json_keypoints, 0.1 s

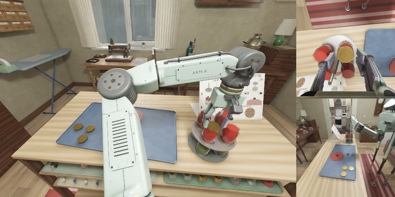R 596 -237 212, 0 0 -100, 10 100 0, 61. Base. Camera 244 6 559, 82 6 -57, 7 -100 0
{"arm": {"points": [596.3, -237.2, 331.9, 592.3, -277.5, 212.0, 600.1, -197.1, 211.9]}, "base": [0.0, 0.0, 0.000]}

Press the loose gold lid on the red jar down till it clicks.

{"arm": {"points": [596.3, -237.3, 333.5, 592.2, -277.5, 213.5, 600.0, -197.2, 213.5]}, "base": [0.2, -0.2, 0.000]}
